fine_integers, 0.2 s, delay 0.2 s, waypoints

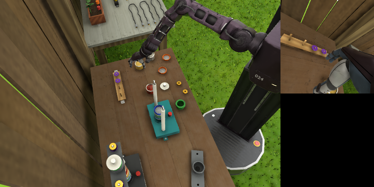R 265 -650 131, 1 0 -100, 49 -87 0, 73, tips 13 -4 104, 20 82 106, 5 82 105, -8 34 55, -18 33 50. Base. Camera 802 9 1099, -34 -43 -83, -67 73 -10
26512,-64972,13081,-30408,-7892,-92,7258,1260,-355,10430,1994,8164,10572,521,8163,10548,-833,3395,5519,-1809,3295,4987,0,0,0

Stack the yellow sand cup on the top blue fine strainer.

20048,-70868,8313,-30805,-6233,66,7260,1285,-422,10416,1937,8215,10552,520,8158,10552,-844,3408,5364,-1788,3305,4991,-2,2,0
